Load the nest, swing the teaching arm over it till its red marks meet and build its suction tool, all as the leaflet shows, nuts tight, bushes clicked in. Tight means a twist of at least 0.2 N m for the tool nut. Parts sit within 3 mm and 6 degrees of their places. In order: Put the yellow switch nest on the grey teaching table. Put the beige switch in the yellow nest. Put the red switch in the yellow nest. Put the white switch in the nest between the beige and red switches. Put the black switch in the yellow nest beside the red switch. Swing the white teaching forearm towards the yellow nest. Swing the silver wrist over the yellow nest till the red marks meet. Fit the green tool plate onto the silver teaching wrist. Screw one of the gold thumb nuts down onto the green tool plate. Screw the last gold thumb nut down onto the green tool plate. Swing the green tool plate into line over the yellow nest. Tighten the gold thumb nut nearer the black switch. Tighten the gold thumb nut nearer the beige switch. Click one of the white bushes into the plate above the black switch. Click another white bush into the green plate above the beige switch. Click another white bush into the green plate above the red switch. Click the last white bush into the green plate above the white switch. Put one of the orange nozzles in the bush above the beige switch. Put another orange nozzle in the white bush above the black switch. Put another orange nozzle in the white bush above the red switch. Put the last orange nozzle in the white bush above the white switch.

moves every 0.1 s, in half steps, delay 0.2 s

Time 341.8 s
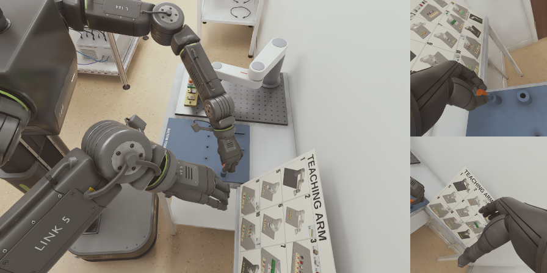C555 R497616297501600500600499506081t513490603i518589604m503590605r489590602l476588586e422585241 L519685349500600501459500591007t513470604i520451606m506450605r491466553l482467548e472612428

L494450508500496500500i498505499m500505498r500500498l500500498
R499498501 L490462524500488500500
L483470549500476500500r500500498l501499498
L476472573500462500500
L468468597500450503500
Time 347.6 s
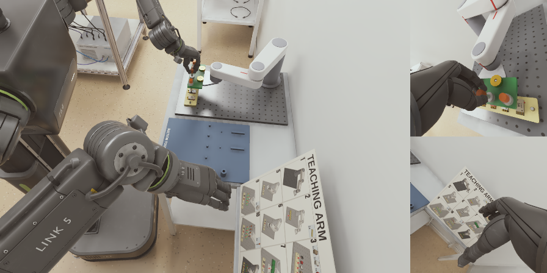C555 R497616297500600500600500506081t513490603i518589604m503590605r489590602l476588586e423585241 L489670442500600500417499444006t513470604i521453605m505451605r492465547l482465542e432595488

L497504500499496499500t500501500i501500500m500499500r500501500
Li500499500r500501500
Lt500501500i500499500m500498500
Lt500502500i500498500m500497500
Lt500504500i500496500m500495500
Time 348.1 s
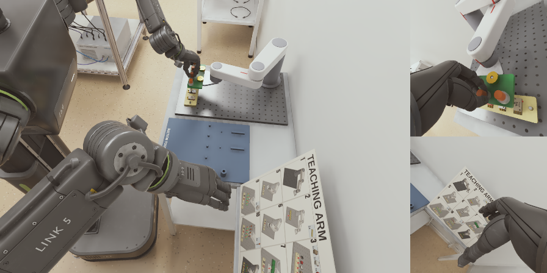C555 R497615297500600500600500506081t513490603i518589604m503590605r489590602l476588586e423585241 L489673442500600499418500443008t513472604i521452605m505450605r492465547l482465542e433596487

Lt500506500i500492500m500493501r500500501l501502502
Lt500504500r500501505l500502504
Li499496500m500498500l500501503
Ll500500505
L497480500503500500500r500500502
